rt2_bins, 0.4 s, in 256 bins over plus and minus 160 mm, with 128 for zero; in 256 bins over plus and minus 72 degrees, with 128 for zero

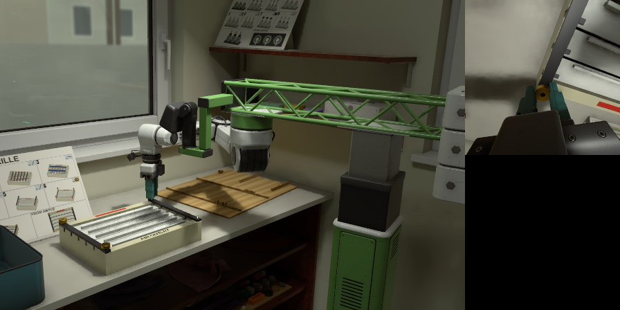R 683 102 100, 0 0 -100, -33 95 0, 24. Base. Camera -445 1355 678, 51 -82 -25, -84 -54 3

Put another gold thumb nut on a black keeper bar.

0 128 128 128 128 128 85 254 128 128 128
